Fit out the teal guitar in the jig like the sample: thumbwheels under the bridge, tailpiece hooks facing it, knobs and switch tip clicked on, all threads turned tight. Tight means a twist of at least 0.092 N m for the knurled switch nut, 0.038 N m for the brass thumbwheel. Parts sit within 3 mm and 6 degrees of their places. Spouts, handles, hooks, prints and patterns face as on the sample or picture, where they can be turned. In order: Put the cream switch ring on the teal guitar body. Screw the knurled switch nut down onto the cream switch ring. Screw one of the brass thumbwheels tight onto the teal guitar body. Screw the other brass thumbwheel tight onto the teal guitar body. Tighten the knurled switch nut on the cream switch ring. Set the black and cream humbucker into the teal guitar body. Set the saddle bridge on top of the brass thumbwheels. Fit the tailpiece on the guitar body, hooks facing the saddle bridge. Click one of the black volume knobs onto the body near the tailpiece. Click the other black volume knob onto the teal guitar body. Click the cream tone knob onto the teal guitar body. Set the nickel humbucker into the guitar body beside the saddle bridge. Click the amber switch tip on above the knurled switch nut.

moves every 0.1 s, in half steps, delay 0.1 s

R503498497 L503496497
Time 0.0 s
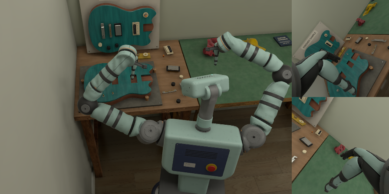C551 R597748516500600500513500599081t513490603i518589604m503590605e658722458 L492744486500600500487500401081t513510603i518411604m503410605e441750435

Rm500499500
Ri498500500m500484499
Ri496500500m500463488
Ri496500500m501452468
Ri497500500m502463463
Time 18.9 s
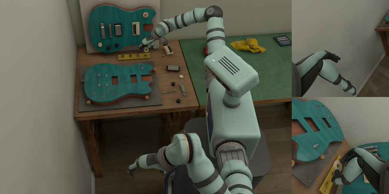C551 R507783569496598518401498487015t514520591i514557592m505538553e591703545 L507707337500600500600500494081t513510603i518411604m503410605e573705291

R487494451496464499500
R489496449496466499500
R489496449496466496500
R489500449496466496500
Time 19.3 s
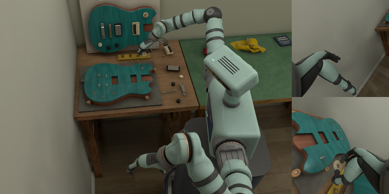C551 R504782558494599513408500461015t514520591i514557592m505538553e591706547 L506707337500600500600500494081t513510603i518411604m503410605e573705291

R490516456496470499500
R491532466497474500500
R496548482497482500500
R500552494499490499500
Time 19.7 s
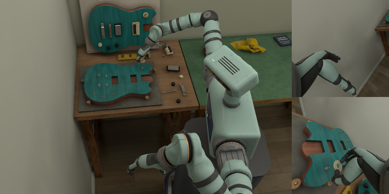C551 R501788550493599510419500442015t514520591i514557592m505538553e588713549 L506707337500600500600500494081t513510603i518411604m503410605e573705291

R504534499
hold
hold
hold
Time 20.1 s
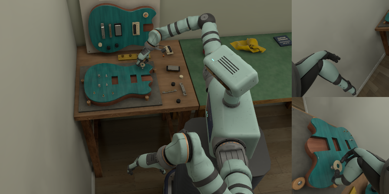C551 R502794549493599509420500440015t514520591i514557592m505538553e586718551 L506707337500600500600500494081t513510603i518411604m503410605e573705291

R501500499
R500504500
R500508500
R503512500
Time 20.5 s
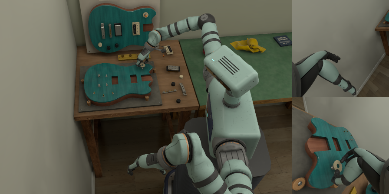C551 R501795549493599509420500440015t514520591i514557592m505538553e586719551 L506707337500600500600500494081t513510603i518411604m503410605e573705291

R503514500
R501514499
R501512499
R503510500
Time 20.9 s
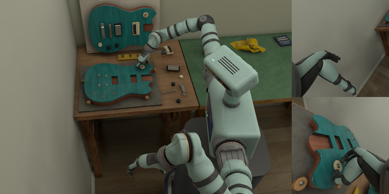C551 R501799549493599509420500440015t514520591i514557592m505538553e585721551 L506707337500600500600500494081t513510603i518411604m503410605e573705291

R503506500
hold
hold
hold
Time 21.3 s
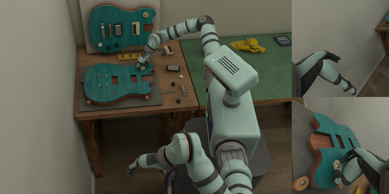C551 R501801549493599509420500440015t514520591i514557592m505538553e585722552 L506707337500600500600500494081t513510603i518411604m503410605e573705291

Rt500502499i501496499
R501494499t500499500i500499500
Ri500501500
R501490499t500498500i500502500
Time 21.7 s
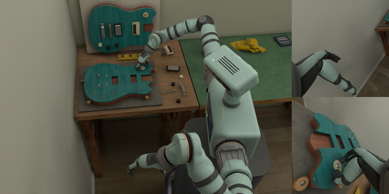C551 R501800549493599509420500440015t514520591i514557592m505538553e585722552 L506707337500600500600500494081t513510603i518411604m503410605e573705291

R503474500t500497500i500504500
R503456500500502500500t499495500i499506500m500499504
R501434501499504501500t499497500i499505499m500499506
R500418506500508503500m500499506
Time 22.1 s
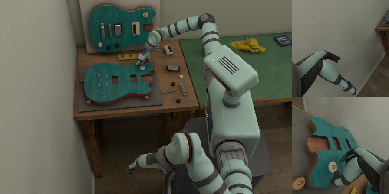C551 R501794550493599509420500440021t514516591i514562592m505537555e586719551 L506707337500600500600500494081t513510603i518411604m503410605e573705291

R497436517501518501500m500500505
R496462530501526501500m500500504
R493480541503532503500
R492492545506534503500
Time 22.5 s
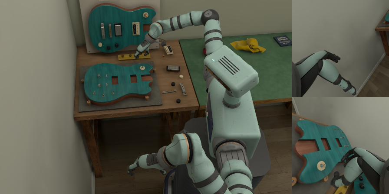C551 R500782555493599511411499454023t513515591i513564591m505536561e588711549 L507707337500600500600500494081t513510603i518411604m503410605e573705291

R492498548506534503500
R493498547504536504500
R493502544504536504500
R493508544506534503500
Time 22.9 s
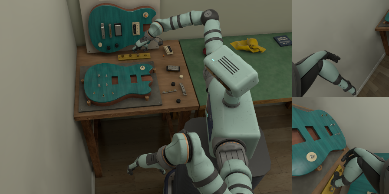C551 R498782565495599516402498479023t513515591i513564591m505536562e588711549 L506707337500600500600500494081t513510603i518411604m503410605e573705291

R493520547504528501500
R493536552503520503500
R493558552501510501500
R494574551
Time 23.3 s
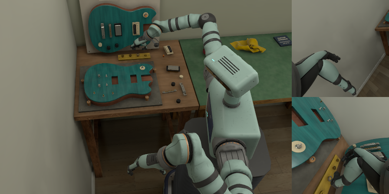C551 R496789577497598519400497497023t513515591i513564591m505536562e586718551 L506707337500600500600500494081t513510603i518411604m503410605e573705291

R496570544e477564509
R499556533
R499530516
hold
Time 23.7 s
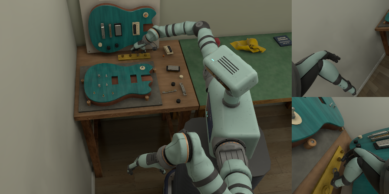C551 R495803585497598518400498498023t513515591i513564591m505536562e582732553 L506707337500600500600500494081t513510603i518411604m503410605e573705291

hold
hold
hold
hold
R501506507t501505500i501495500
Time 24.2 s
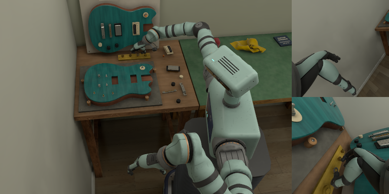C551 R495804585497598519400497498023t513515591i513564591m505536562e581733553 L507707337500600500600500494081t513510603i518411604m503410605e573705291

R500516511
R500518511t501505500
R501514510t500501500i500499500
R501512507t500502499i500497499m500500498
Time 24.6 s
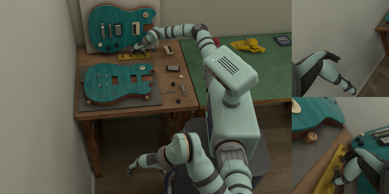C551 R495807587497598519400497498016t514519591i514560591m505536562e580736553 L506707337500600500600500494081t513510603i518411604m503410605e573705291

R503508506t500501500i500499500m500500501
R501502501t500500499i500497500m500501500
Rt500500501i500500501m500500501
hold
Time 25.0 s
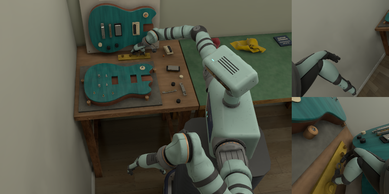C551 R495810589497598519400497498014t514521590i514558591m505536562e579739553 L506707337500600500600500494081t513510603i518411604m503410605e573705291

hold
Rt500502500i500497500
Rt501505499i501495500
hold
Ri501495500
Rt500502500i500495500
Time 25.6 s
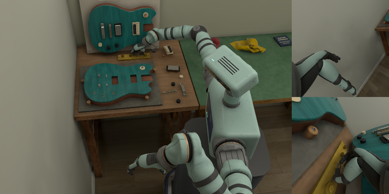C551 R495810589497598519400497498008t514524590i515554592m505536562e579739553 L506707337500600500600500494081t513510603i518411604m503410605e573705291

Rt500498500i500499500
Rt500500499i500498498m500500499
R503498500t500503498i501496497m500500497
Rt500505498i501495497
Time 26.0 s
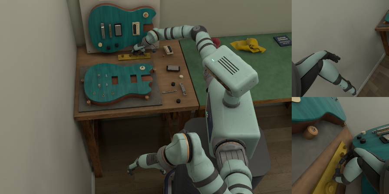C551 R495809589497598519400497498008t514524590i515552592m505536562e579739553 L506707337500600500600500494081t513510603i518411604m503410605e573705291

Rt500502499i500497499m500500497
Rt500503499i500496499m500500497
hold
Rm500500497
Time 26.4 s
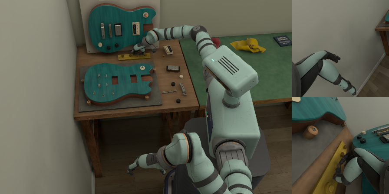C551 R495810589497598519400497498006t514525590i515551591m505537558e579739553 L506707337500600500600500494081t513510603i518411604m503410605e573705291

Ri501495498
hold
hold
R501490499
R501484499
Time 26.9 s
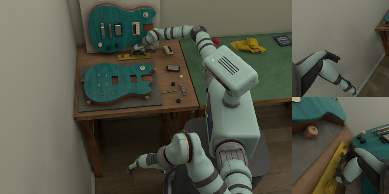C551 R495809589497598519400497498006t514525590i515551591m505537556e579739553 L506707337500600500600500494081t513510603i518411604m503410605e573705291

R503480497t501504499i501494498m500501499
R503476492t500502499i500496499
R504466482i500497499
R506454469m500500501
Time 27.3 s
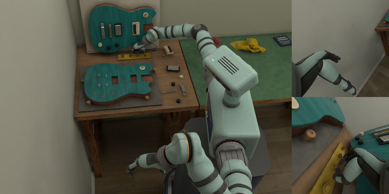C551 R495806588497598519400497498006t515525591i515551592m505537555e580736553 L506707337500600500600500494081t513510603i518411604m503410605e573705291

R507434456
R508422449t501503498i501496498
R511420441500498500500t501504498m500500499
R511430438500494500500i501495497m500500498
